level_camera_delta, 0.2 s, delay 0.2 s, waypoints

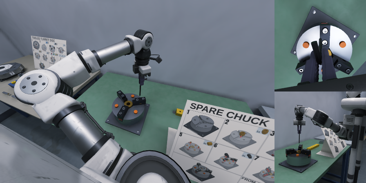R 23 333 419, 0 100 0, 38 0 -93, 8. Base. Camera 614, 0 70 72, 100 0 0

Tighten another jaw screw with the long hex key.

R510500495500500500492 B500500500
